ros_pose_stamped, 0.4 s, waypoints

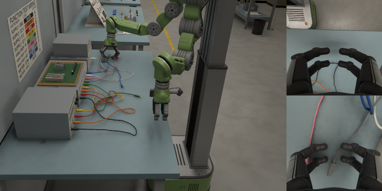R 511 -306 4, 8 21 -98, 95 27 13, 30, tips 18 -23 131, 18 23 131, -18 23 130, -18 -24 130. L 251 544 86, 0 0 -100, -1 100 0, 20, tips 18 18 131, 18 -18 130, -18 -19 130, -18 18 131. Base. Camera 411 1590 781, -7 -87 -49, -100 5 5
right_pose: {position: {x: 0.5109, y: -0.3058, z: 0.0038}, orientation: {x: -0.594, y: -0.797, z: -0.106, w: 0.031}}
right_gripper: {position: 0.0297}
right_thumb: {thumb_x: 0.0185, thumb_y: -0.0227, thumb_z: 0.1310}
right_index: {index_x: 0.0184, index_y: 0.0230, index_z: 0.1309}
right_middle: {middle_x: -0.0184, middle_y: 0.0228, middle_z: 0.1305}
right_ring: {ring_x: -0.0184, ring_y: -0.0241, ring_z: 0.1301}
left_pose: {position: {x: 0.2505, y: 0.5442, z: 0.0861}, orientation: {x: -0.003, y: 1.000, z: 0.001, w: 0.001}}
left_gripper: {position: 0.0202}
left_thumb: {thumb_x: 0.0182, thumb_y: 0.0181, thumb_z: 0.1305}
left_index: {index_x: 0.0184, index_y: -0.0181, index_z: 0.1304}
left_middle: {middle_x: -0.0184, middle_y: -0.0185, middle_z: 0.1304}
left_ring: {ring_x: -0.0184, ring_y: 0.0180, ring_z: 0.1305}
base: {forward: 0.0000, left: 0.0000, turn_left: 0.000}

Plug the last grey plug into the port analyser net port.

right_pose: {position: {x: 0.5132, y: -0.3121, z: 0.0014}, orientation: {x: -0.617, y: -0.787, z: 0.000, w: 0.002}}
right_gripper: {position: 0.0301}
right_thumb: {thumb_x: 0.0185, thumb_y: -0.0233, thumb_z: 0.1312}
right_index: {index_x: 0.0184, index_y: 0.0233, index_z: 0.1308}
right_middle: {middle_x: -0.0184, middle_y: 0.0227, middle_z: 0.1311}
right_ring: {ring_x: -0.0184, ring_y: -0.0238, ring_z: 0.1311}
left_pose: {position: {x: 0.2507, y: 0.5443, z: 0.0860}, orientation: {x: -0.003, y: 1.000, z: 0.001, w: 0.001}}
left_index: {index_x: 0.0184, index_y: -0.0178, index_z: 0.1303}
left_middle: {middle_x: -0.0184, middle_y: -0.0186, middle_z: 0.1304}
left_ring: {ring_x: -0.0184, ring_y: 0.0177, ring_z: 0.1304}
base: {forward: -0.0001, left: -0.0002, turn_left: 0.000}
